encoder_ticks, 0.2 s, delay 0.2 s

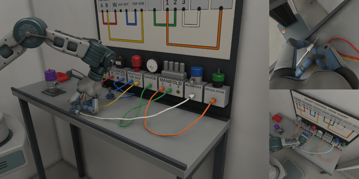R joints -83 111 51 73 -50 83 6, 412 77 12, -39 31 -86, 91 28 -31, 34, tips 0 -33 158, 2 0 152, 0 20 124, -21 0 124. Torso joints 555. Base. Camera 63 -770 431, 57 74 -36, 78 -63 -5
1108,3311,2629,2881,1484,2995,2120,34,0,-33,158,2,0,152,0,20,124,-21,0,124,555,0,0,2048

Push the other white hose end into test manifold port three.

1103,3314,2634,2878,1489,2994,2119,28,0,-26,160,1,0,152,0,21,125,-20,0,124,555,0,0,2048
